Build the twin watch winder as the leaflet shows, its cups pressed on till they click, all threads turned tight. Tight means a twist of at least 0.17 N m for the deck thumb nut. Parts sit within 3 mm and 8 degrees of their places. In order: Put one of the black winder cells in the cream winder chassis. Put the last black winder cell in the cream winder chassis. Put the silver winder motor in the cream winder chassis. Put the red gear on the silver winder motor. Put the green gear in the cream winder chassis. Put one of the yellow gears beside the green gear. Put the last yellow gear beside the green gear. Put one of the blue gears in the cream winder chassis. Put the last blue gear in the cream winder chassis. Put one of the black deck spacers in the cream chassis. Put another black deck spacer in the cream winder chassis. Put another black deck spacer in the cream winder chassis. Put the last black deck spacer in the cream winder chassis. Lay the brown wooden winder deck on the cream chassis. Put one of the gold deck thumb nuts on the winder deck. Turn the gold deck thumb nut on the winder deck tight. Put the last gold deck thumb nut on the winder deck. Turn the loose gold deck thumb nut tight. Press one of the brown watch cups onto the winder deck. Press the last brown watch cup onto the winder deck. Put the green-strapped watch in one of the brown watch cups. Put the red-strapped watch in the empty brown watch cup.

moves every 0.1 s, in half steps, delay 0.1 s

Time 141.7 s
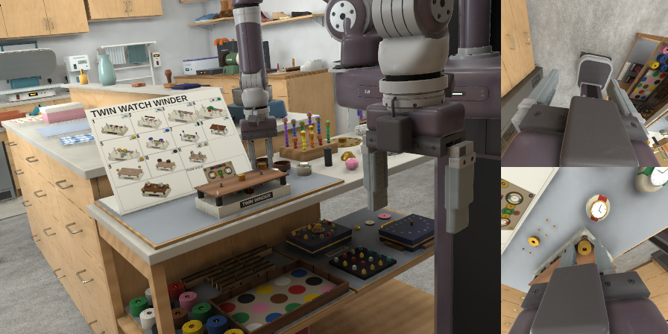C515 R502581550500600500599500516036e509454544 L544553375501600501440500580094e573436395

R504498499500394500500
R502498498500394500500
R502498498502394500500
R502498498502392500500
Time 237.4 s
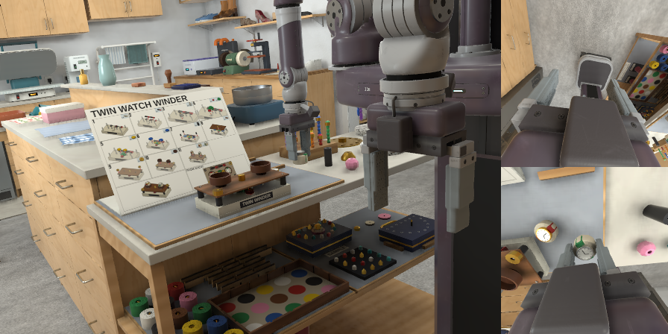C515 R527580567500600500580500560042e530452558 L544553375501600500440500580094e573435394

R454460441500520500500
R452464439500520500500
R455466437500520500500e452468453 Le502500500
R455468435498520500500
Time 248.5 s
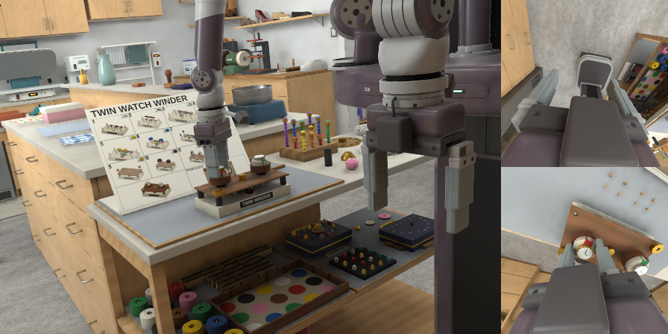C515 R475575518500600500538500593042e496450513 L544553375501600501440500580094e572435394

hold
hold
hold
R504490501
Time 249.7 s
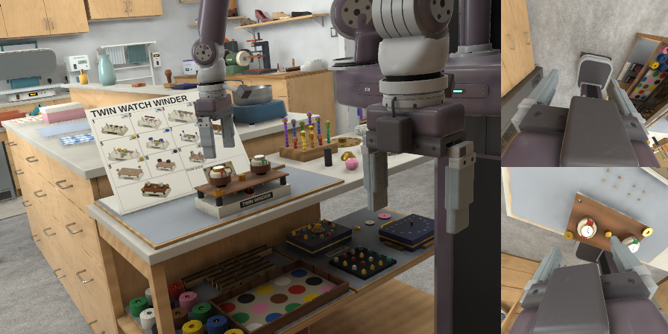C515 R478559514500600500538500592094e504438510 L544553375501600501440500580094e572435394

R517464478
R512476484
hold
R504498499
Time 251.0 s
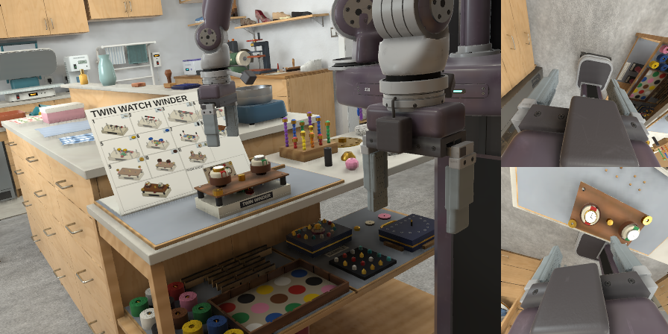C515 R481553510500600500538500592094e510431506 L544553375501600501440500580094e572435394

done
